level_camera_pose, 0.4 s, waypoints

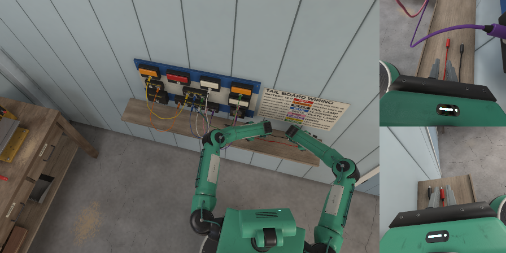R 604 1669 663, 69 71 -17, -25 0 -97, 17. L 166 1670 772, -69 70 18, 25 -1 97, 17. Base. Camera 1713, -7 89 45, 100 8 0
R651917416569571483475500403017 L541917443431570518525499597017 B500500500

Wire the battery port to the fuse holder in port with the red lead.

R649922418569571482474501404017
